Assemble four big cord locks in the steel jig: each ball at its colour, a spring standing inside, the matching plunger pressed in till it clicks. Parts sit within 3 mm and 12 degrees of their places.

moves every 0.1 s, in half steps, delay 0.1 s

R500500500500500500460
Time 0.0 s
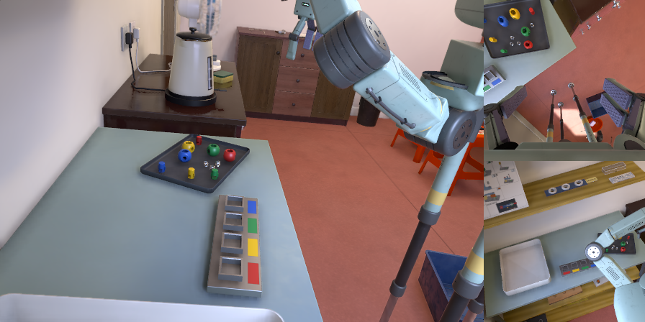C525 R541532489497599510551493586120e546515404

R496500500500496500460
R488502498499492498460
R474508496499482498460
R456516493498470496460
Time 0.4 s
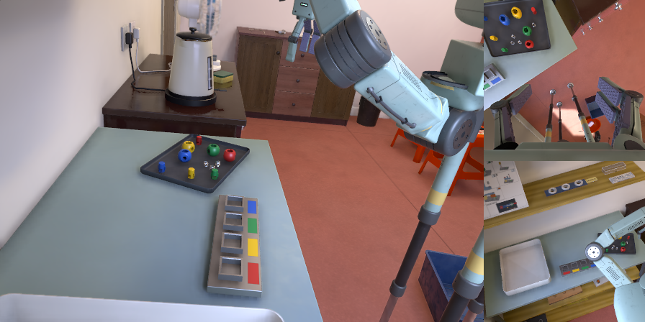C525 R538533489498600509545493589099e547515404

R436530488496458495460
R420546486496448495460
R409558486496442495460
R402564485496438495468
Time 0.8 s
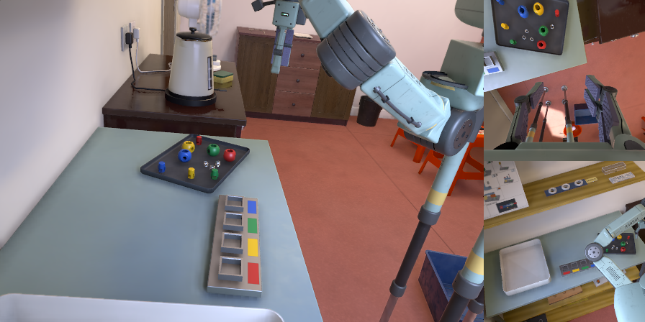C525 R522542486499600506510494599063e547516402

R400574484495438498500e487518505
R404582484496440500500
R407586485497442499500
R407590485497442499500
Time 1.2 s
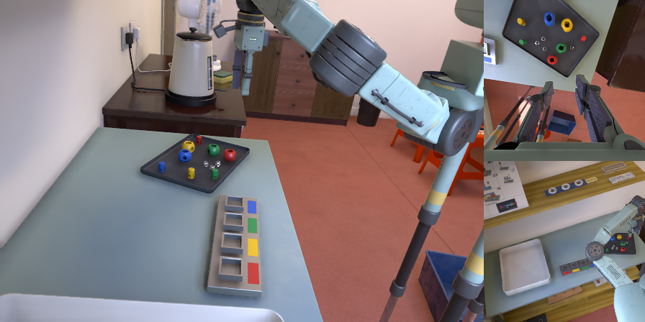C525 R501559482500600502465498594040e544520404

R411588485498446501500
R412588487496446502500
R421578488498452501500
R431568490499458503500
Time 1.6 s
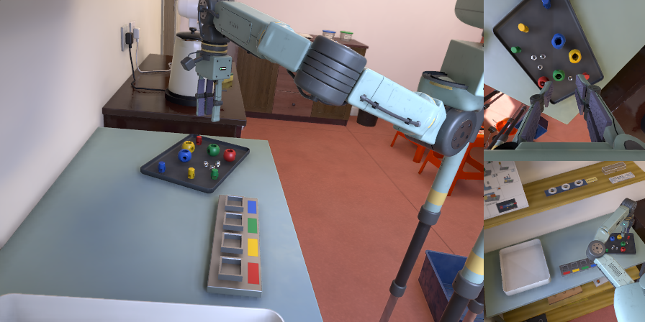C525 R485575479501600500435501576040e540525407

R449548493499470503500
R469528498501482502500
R485514500501490502500
hold
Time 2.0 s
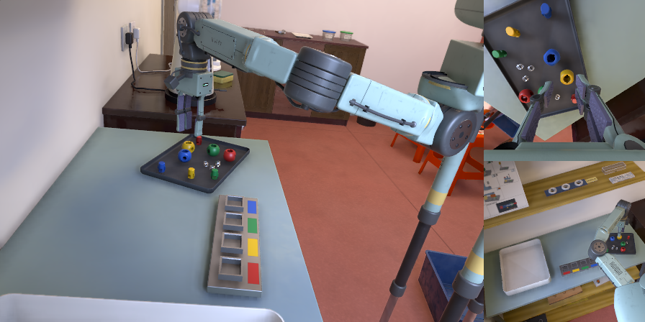C525 R476584477501600500422501562040e537530411

hold
hold
R498500501
R499504503
R497512503
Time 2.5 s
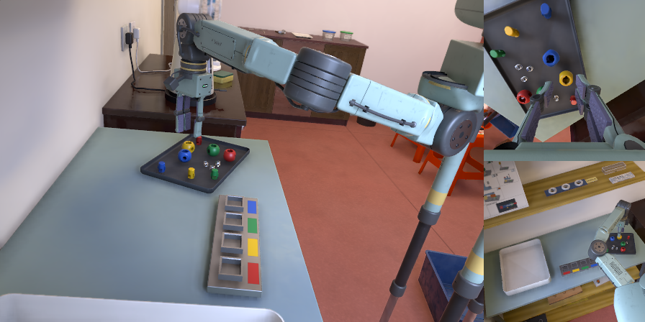C525 R475585477500600500421500561040e536530411

R497520503501502502500
R497520503
R499516503
hold
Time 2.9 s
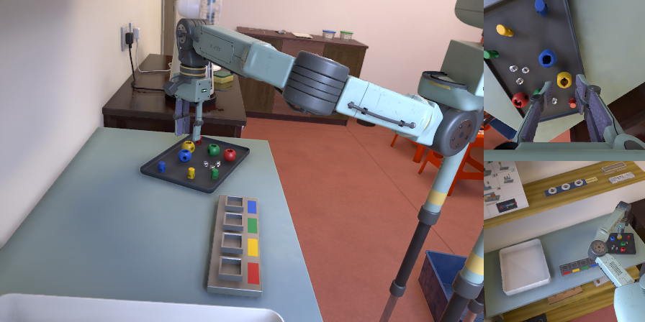C525 R475588478500600500422499562040e536532411

R500504500
hold
hold
R501514497
R501528497499500498500
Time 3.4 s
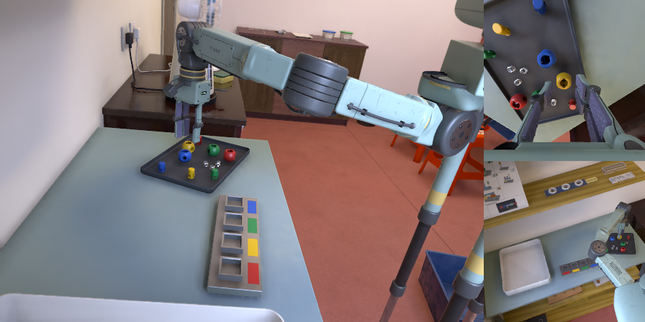C525 R475589478499600500422499562040e536532411

R500530500
R500522500500500500460
R500512500
hold
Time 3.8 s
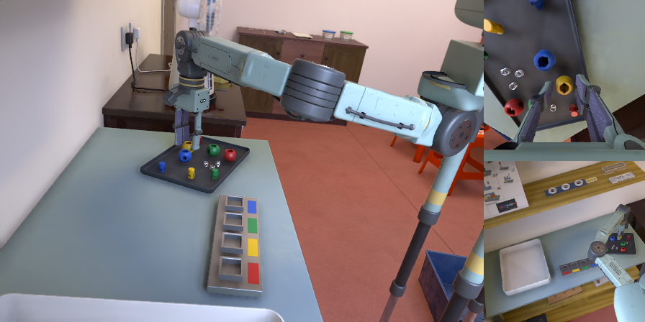C525 R475595478500600500422500562039e535535411

hold
hold
hold
hold
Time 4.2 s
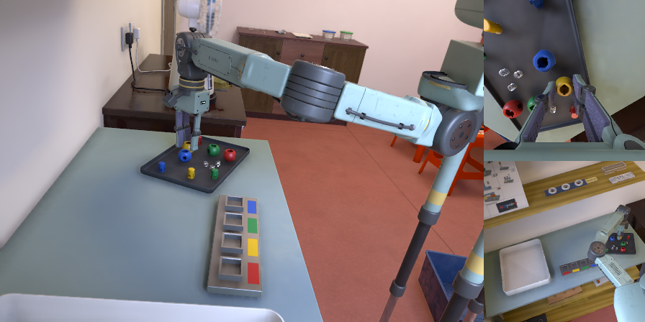C525 R475595478500600500422500562029e535535411

R500486500
R501472497
R504456490500498500500
R508450477500496500500
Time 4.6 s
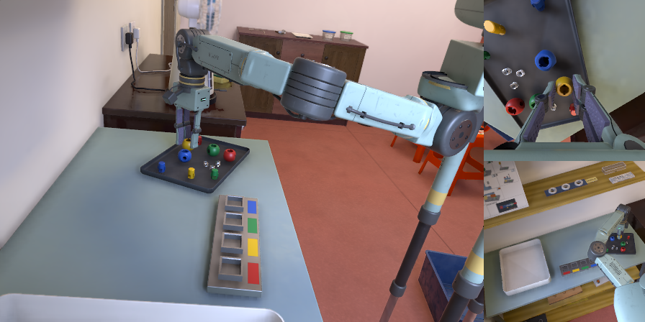C525 R475591477500600500421500562028e536532410

R515464453500490500500e521484463
R522482428500486500500e531494439
R528496412500482500500
R532500400499480498500
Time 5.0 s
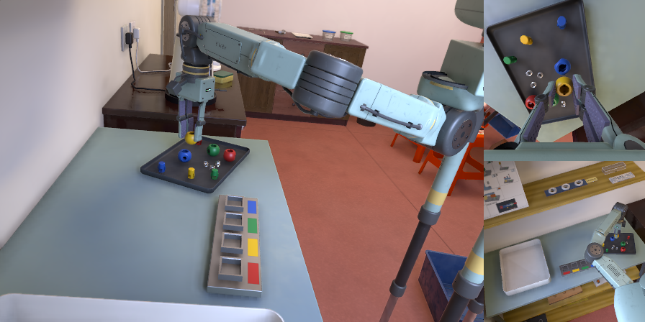C525 R478585468499600500418499557028e541530403

R534500395499480498500
R534500395501480497500
R536500394499480498500
R535500392499478498500
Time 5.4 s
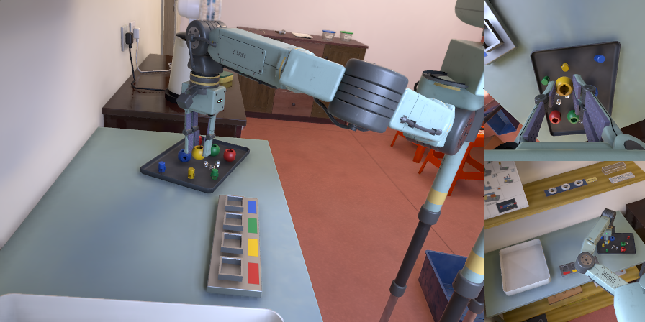C525 R485585446500600500410499544028e553529386

R534500395499478498500
R532500395500480500500
R535500392500480500500
R535498392499480498500e572508455
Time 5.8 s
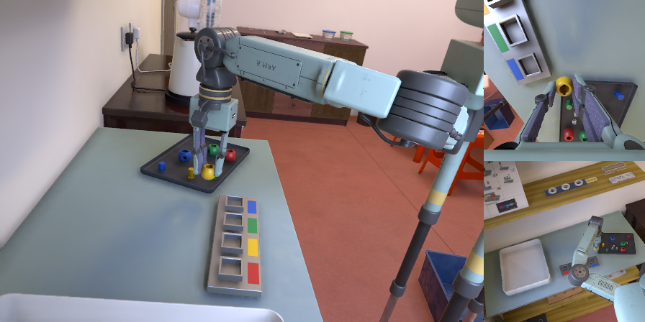C525 R493585423500600500404500529028e568528373

R534500395499480498500
R532500395499480498500
R533500397500480500500
R531500404498480501500
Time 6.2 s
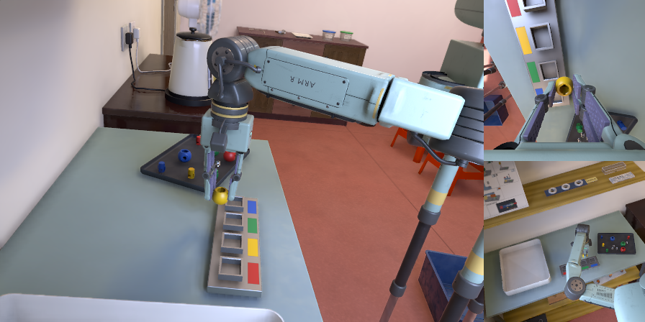C525 R501585400500600500401500514028e584530365

R524504423498484501500
R518508440499488498500
R511510465499494498500
R505508487
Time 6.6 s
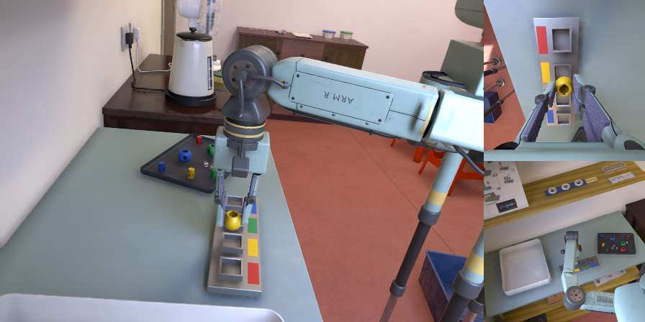C525 R507586383500600500400500502028e594530361

R501504497
hold
hold
R498510501500498500500
R498518501
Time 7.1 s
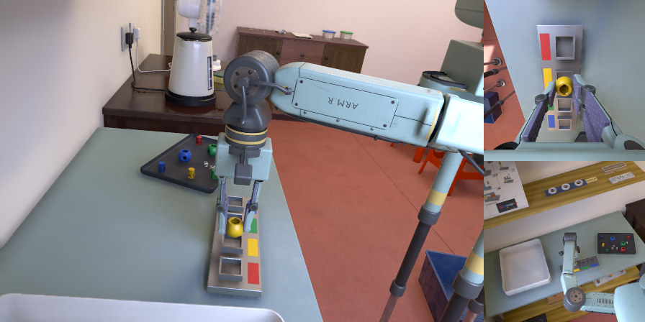C525 R507587381500600500400500501028e595531361

R498524501
R500522500
R500518500
R500510500500500500511
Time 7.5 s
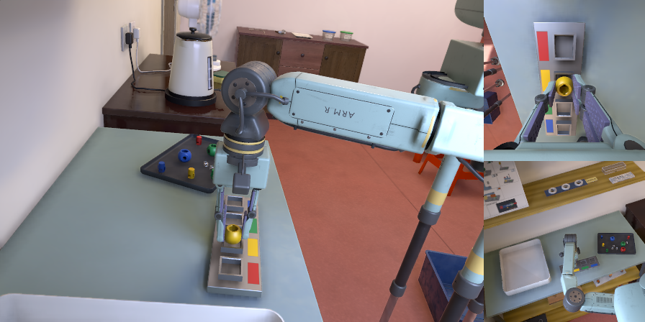C525 R507591381500600500400500501028e594533360

R500504500
hold
hold
hold
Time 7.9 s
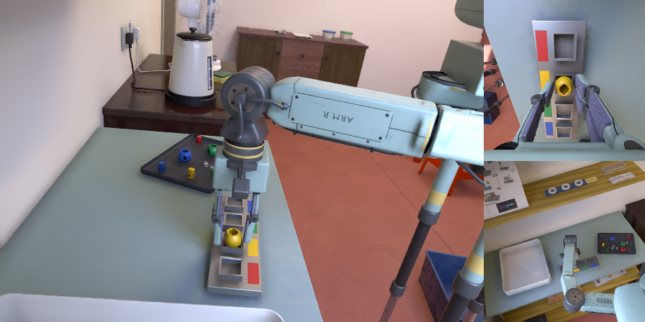C525 R507592381500600500400500501040e595533360

hold
R500488500
R500476500
R500468500
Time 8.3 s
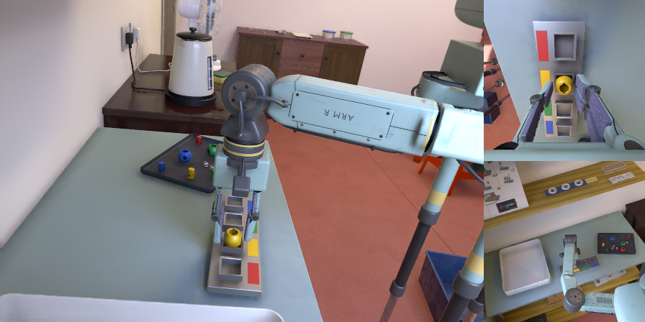C525 R507591381500600500400500501040e595533360

R500468504500504500500
R498478520500516500500
R494492537500526500500
R491500556500540500500
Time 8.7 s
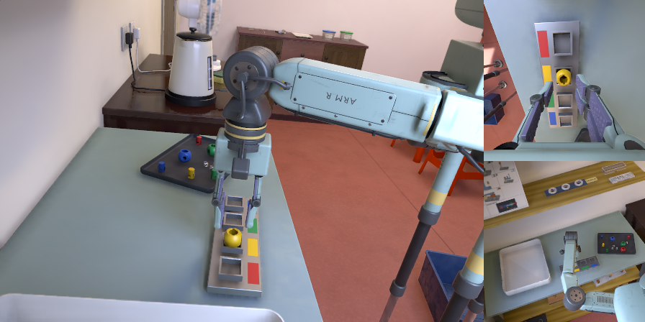C525 R507585384500600500400500508040e594530361

R489502567500550500500
R489500576500558500500
R488500579500560500500e459514511
R488500581500560500500
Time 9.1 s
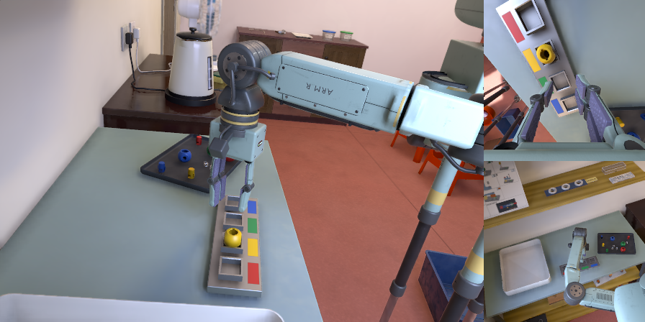C525 R504585401500600499414500550040e585532363

R488502581500560500500
R487500583502562499500
R488500581502560499500
R487500582500560500500
